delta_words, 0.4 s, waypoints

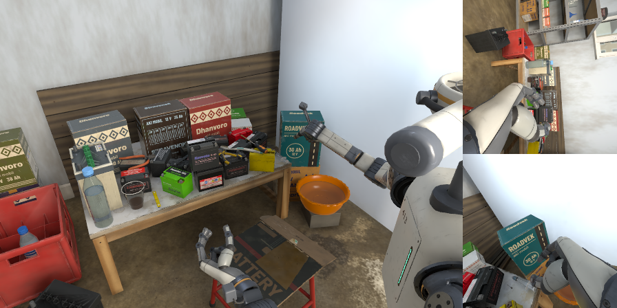R 277 610 1181, -45 65 61, 82 4 57, 17, tips 15 24 124, 16 69 125, 6 44 75, -10 40 67, -22 39 60. L -55 559 564, 2 -37 93, 90 -41 -19, 39, tips 15 -20 124, 24 -74 125, 6 -74 125, -10 -40 66, -21 -39 60. Camera 1107, -2 51 86, 100 3 0

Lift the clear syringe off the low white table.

R down 52 open 1t500500500i500500500m500500500r500500500l500500500 L down 52 open 1t500500500i500500500m500500500r500500500l500500499
